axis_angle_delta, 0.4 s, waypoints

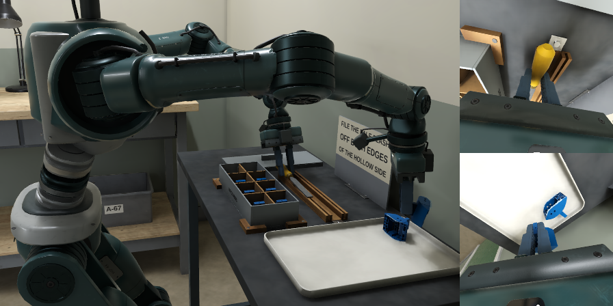R 597 -290 96, 13 -1 -99, 48 88 6, 7. L 519 118 33, 5 -37 -93, 100 -2 6, 18. Base. Camera 42 -955 451, 27 92 -30, 96 -28 1

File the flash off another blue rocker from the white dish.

right position: -3.2 11.3 0.5; rotation: 0.68 0.53 -0.50 37.6; gripper: 0.0
left position: 0.0 0.0 -0.4; rotation: 0.88 0.47 0.10 0.3; gripper: 0.0
base: 0.0 0.0 0.0
